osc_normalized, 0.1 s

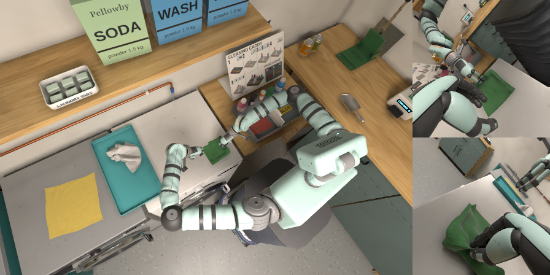R 408 57 36, 0 2 -100, 12 99 2, 0, tips 12 31 105, 18 41 105, 4 41 106. L 423 240 127, 0 -2 -100, 11 99 -2, 30, tips 13 -18 104, 18 -60 105, 3 -61 105. Base. Camera 132 453 1234, 29 -26 -92, -59 -80 4

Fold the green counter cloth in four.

[0.000, 0.000, 0.000, 0.000, 0.000, 0.000, 0.99, 0.000, 0.000, 0.000, 0.000, 0.000, 0.000, 0.000, 0.000, 0.000, 0.000, 0.000, 0.000, 0.000, 0.000, 0.000, 0.25, 0.000, 0.000, 0.000, 0.000, 0.000, 0.000, 0.000, 0.000, 0.000, 0.000, 0.000, 0.000]
